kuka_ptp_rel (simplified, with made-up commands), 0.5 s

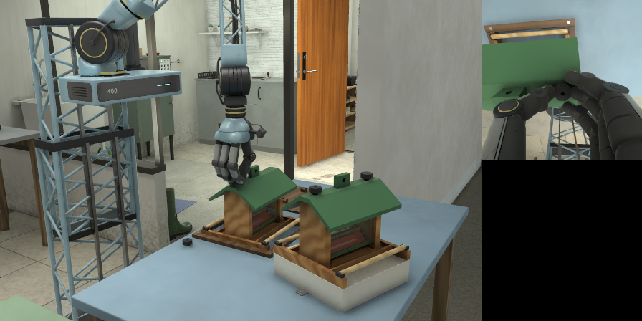R joints -32 46 -24 127 61 19 46, 546 97 202, 0 -1 -100, 0 -100 1, 22, tips 0 -22 176, 30 13 176, 0 23 178, -30 13 176. Torso joints 738. Base. Camera 1483 -933 609, -65 72 -25, 75 66 -3

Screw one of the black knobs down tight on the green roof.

PTP_REL {A1 -9.00, A2 4.08, A3 -10.66, A4 -0.58, A5 8.97, A6 8.53, A7 43.46}
GRIP(7.3)
SET_thumb({thumb_x 0.0, thumb_y -1.4, thumb_z 0.3})
SET_middle({middle_x 0.0, middle_y 1.8, middle_z 0.8})
